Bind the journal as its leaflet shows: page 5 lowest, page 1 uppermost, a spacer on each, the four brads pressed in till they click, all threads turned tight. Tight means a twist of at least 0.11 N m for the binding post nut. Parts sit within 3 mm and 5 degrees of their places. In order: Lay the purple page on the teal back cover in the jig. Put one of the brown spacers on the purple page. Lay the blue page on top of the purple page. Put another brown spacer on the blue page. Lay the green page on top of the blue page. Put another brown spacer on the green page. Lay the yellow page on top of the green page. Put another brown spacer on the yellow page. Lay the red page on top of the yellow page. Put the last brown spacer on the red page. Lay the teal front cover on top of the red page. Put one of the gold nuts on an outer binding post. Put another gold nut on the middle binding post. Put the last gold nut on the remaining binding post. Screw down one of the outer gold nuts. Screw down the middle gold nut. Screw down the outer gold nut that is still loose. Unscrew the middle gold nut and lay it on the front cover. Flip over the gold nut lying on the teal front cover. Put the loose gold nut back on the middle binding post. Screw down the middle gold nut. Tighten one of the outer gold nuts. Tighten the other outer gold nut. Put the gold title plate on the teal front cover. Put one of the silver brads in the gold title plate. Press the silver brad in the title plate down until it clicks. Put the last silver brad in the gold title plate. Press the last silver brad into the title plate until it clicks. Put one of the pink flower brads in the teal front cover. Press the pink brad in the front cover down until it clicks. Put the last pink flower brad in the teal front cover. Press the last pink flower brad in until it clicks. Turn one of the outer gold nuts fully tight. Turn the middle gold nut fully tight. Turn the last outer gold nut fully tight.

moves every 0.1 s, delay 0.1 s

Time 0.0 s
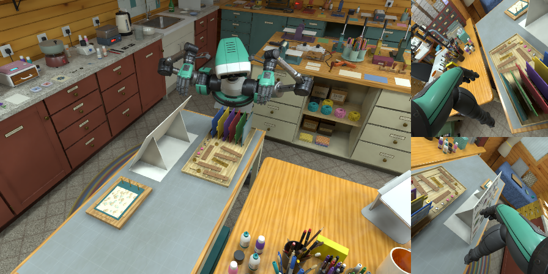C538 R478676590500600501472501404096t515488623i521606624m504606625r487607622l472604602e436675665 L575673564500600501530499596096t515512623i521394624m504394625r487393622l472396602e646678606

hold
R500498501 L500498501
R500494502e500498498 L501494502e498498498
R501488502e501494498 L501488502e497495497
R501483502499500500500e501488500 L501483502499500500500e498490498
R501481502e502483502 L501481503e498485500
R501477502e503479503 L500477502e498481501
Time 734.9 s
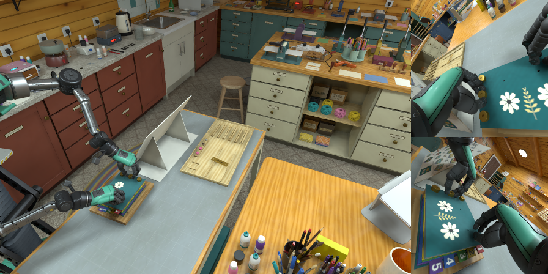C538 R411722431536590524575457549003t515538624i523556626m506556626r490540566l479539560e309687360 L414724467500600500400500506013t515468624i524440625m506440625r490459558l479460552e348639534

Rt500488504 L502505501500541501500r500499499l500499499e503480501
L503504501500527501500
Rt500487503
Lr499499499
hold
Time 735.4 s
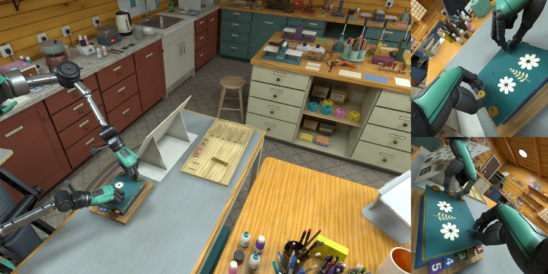C538 R411722431536590524575457549002t515539625i523556626m506556626r490540566l479539560e309688360 L414724467501600500419501559013t515468624i524440625m506440625r490458556l478458551e348631536

hold
L503503501500498501500t501495499i499503499m500502499
L502502501500494501500t500499500i500501500m500501500
L502502501500478501500t500501500i500499500m500499500e494516504
Rt500486502 L503502501499461501500t500502500i500499500m500499500
L504501502499449500500t500502500i500498500m500498500
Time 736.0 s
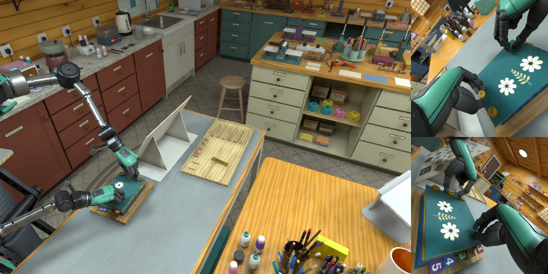C538 R411722431536590524575457549002t515539625i523556626m506556626r490540566l479539560e309688360 L413724466500600500413500550016t514469624i524439626m506438625r490457556l478458551e347633536

L504500501499445499500t500503500i500497500
L503500500499444499500t500504500i500493500m500494500r501501504l500501501e518516471
L503501500499445499500t501498500i499503500m500503500r500502510l501503509
L503501500500445499500t501495500i499506500m500505500r500502510
L502502500500445500500m500505500e520516456
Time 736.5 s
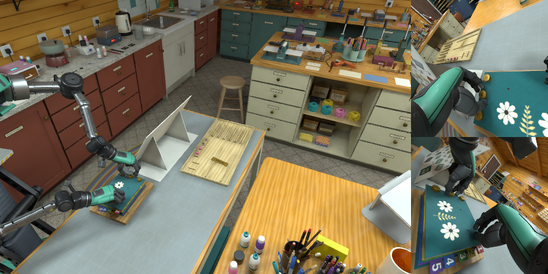C538 R411722431536590524575457549003t515538624i523556626m506556626r490540566l479539560e309688360 L414723467500600499407500464024t514472624i524434626m506435625r490459560l478460553e351643528

L501502500500445501500t500501500i500507499m500506499
L501502500500445501500t501498499i500502499m500501499
L500502500500444501500t501493498i499503499m500502499r500500499l500500499e511514453
L500502499500447500500t502488497i499503498m500503498r500500497l500500497
L500503499501466500500t502488497i499505498m500505498l501500497
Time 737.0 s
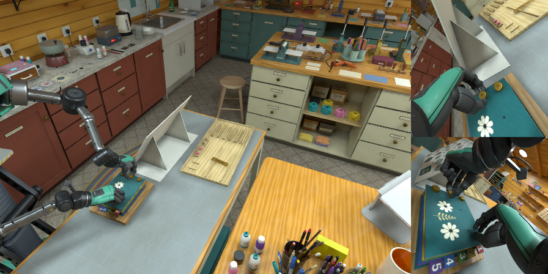C538 R411722432536590524575457549003t515538624i523556626m506556626r490540566l479539560e309688360 L414723467500600499474499403015t515470624i524440625m506440625r490460566l479461559e359651508

L501505500501490501500i499506498r500500497l501499497
L502504501500518501500r500500497l501499497
L503504501500539501500m499505498e497490529
L503504501500551500500t500490497r500500497l500500498e495485538
L503504501500555500500
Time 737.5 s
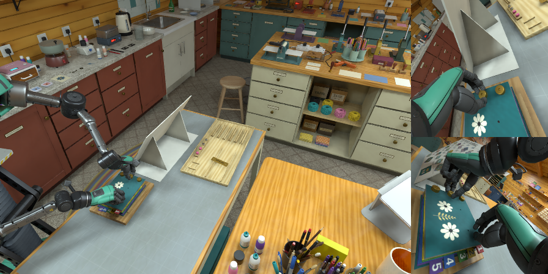C538 R411722432536590524575457549003t515539624i523556626m506556626r490540566l479539560e309687360 L414723467500600500479500402013t516468624i524440625m506441625r490460561l479460555e359651506

L503503501500555501500r500499497l500500498
L503504501501555501500
L502504501501555500500e484483537
L502504501500555500500r500499498l500499499e483482534
L502504501500554501500e483483530
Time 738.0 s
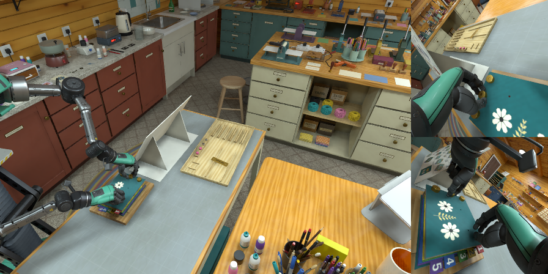C538 R411722432536590524575457549002t515539624i523556626m506556626r490540566l479539560e309688360 L414724467500600500409500458013t515469624i524441625m506441624r490459558l479460552e352644526

L502504502501554501500e485485524
L501505502501551501500t500489497m500503499r500499499l500499499e490484517
L501505501500546501500e497482508
L501504501499536500500t500494498i499503499m500502499e503481501
L502502502499520500500t500499500i500501500m500501500r500501500l500501501e502487500
